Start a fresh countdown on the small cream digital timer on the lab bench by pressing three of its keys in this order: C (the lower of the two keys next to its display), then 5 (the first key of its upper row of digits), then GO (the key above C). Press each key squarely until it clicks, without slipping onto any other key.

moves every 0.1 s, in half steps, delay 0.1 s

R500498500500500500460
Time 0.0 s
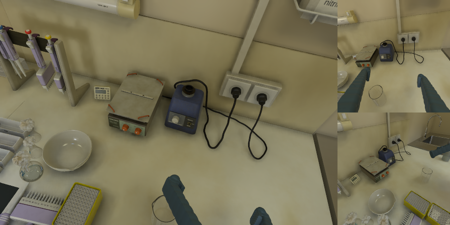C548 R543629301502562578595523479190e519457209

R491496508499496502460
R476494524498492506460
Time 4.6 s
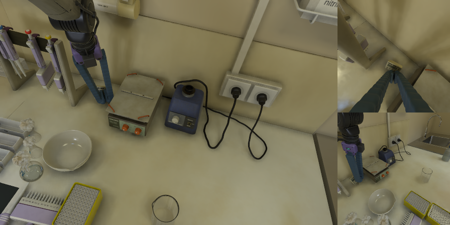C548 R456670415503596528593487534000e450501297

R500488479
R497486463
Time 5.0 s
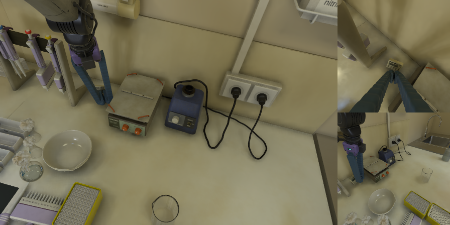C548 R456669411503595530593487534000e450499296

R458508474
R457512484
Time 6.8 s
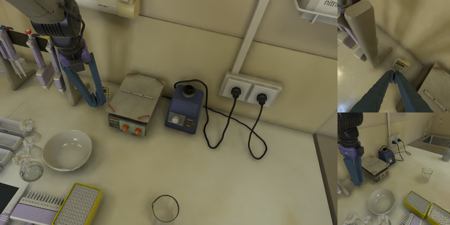C548 R452668408503595530593487534000e447496294

R532488506
R518492504
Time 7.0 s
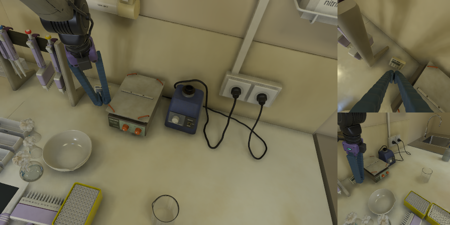C548 R456667409502595530593487534000e450496294

R506494500
hold
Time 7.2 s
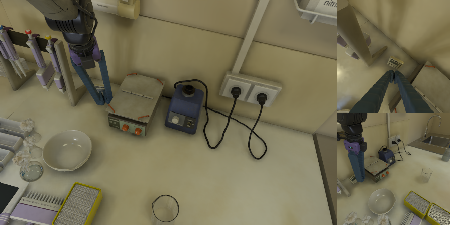C548 R456667409502596529593487534000e450497294

hold
hold
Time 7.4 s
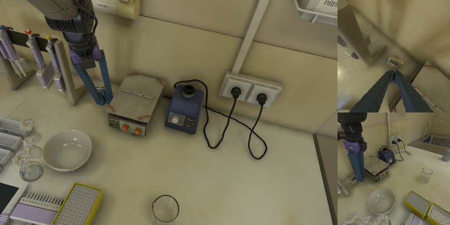C548 R456667409503596529593487534000e450497294

R497496530
R496496558
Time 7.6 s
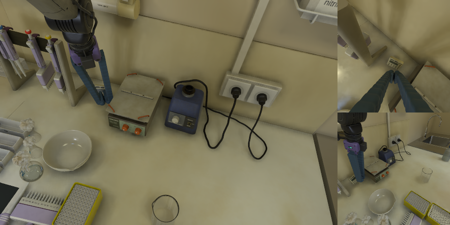C548 R456666412503595530593487534000e450498295

R497500543
R499496510
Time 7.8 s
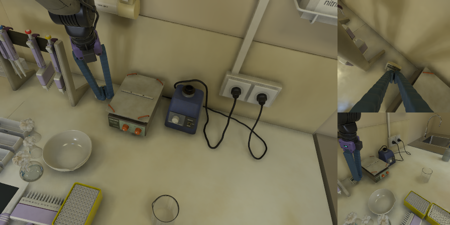C548 R456668418503596528593487534000e450503298

R500486479
R501484465
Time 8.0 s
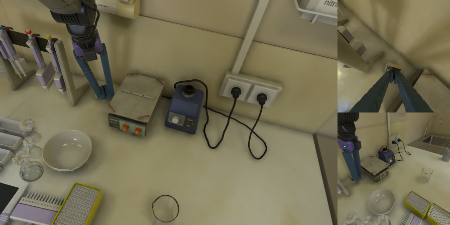C548 R456666416503596529593487534000e450501297

R502482469
R499472483
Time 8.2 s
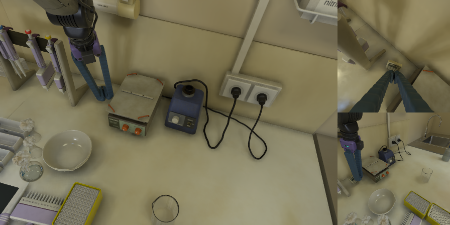C548 R456666413503595530593487534000e450499296

R499478491
hold
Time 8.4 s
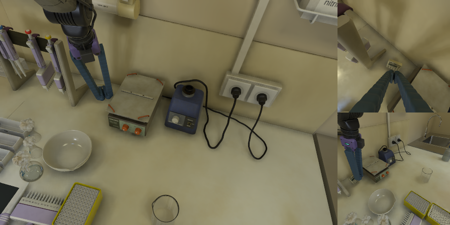C548 R456662412503595530593487534000e450495294

hold
hold
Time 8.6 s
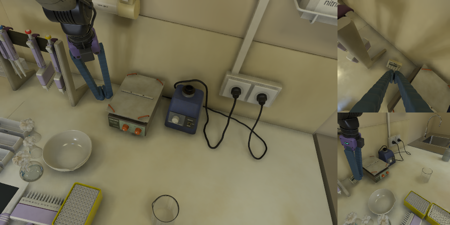C548 R456663412503596530593487534000e450496294

R499470491
R497444482
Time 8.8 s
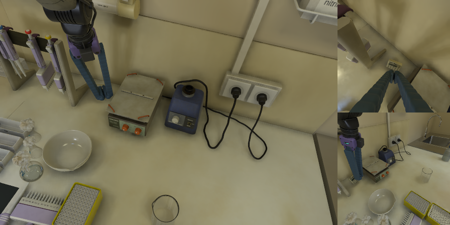C548 R456661412503595530593487534000e450494293

R498414472
R498398468498500499540
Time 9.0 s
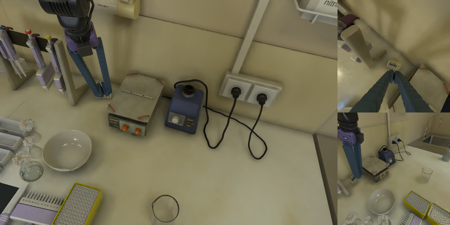C548 R456652409503595530593486534000e449488288

R497390470497500501540
R497396472497500501540
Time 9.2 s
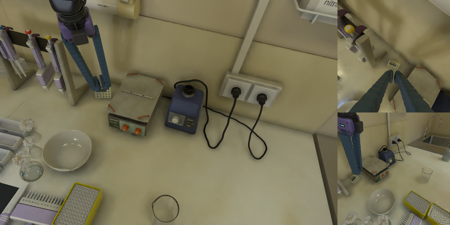C548 R456643406503595530593486534015e449484285

R498416479498500499540
R499438485498500499540
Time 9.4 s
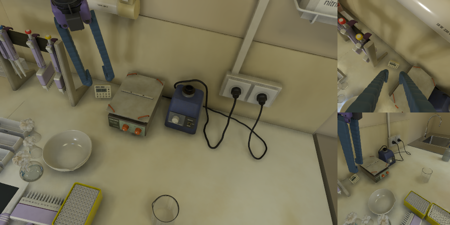C548 R455631403503595530593486534061e449475277

R498468493498500499540
R501488498498500499526
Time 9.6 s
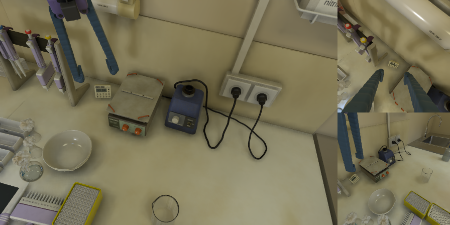C548 R455627403503595530593486534100e449473276

hold
hold
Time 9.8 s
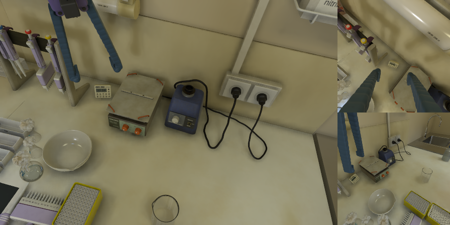C548 R455627403503596529593487534110e449474276

R499496497
hold
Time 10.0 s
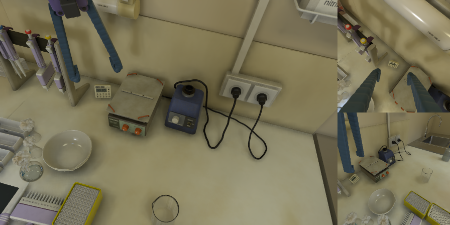C548 R455627403503596529593487534110e449474276

hold
hold
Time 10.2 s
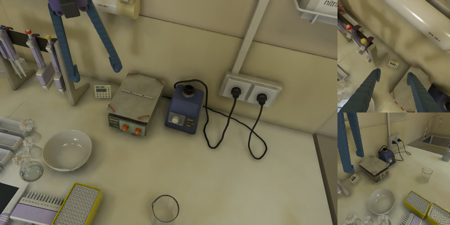C548 R455627403503596529593487534110e449474276

hold
hold
